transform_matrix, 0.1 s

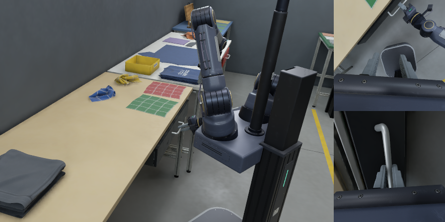R 551 -140 678, 76 45 -47, -41 -24 -88, 12. L 356 -67 1071, 18 8 -98, -34 -93 -14, 44. Base. Camera -667 1211 1633, 64 -64 -42, -68 -73 8
right matrix: 0.507 -0.405 0.761 0.551 -0.862 -0.237 0.447 -0.140 -0.001 -0.883 -0.470 0.678; gripper: 0.012
left matrix: 0.925 -0.335 0.178 0.356 -0.354 -0.932 0.083 -0.067 0.138 -0.140 -0.980 1.071; gripper: 0.044
base: 0.000 0.000 0.000

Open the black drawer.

right matrix: 0.504 -0.407 0.761 0.539 -0.863 -0.234 0.447 -0.147 -0.004 -0.883 -0.470 0.678; gripper: 0.000
left matrix: 0.925 -0.335 0.179 0.356 -0.354 -0.932 0.083 -0.067 0.139 -0.140 -0.980 1.071
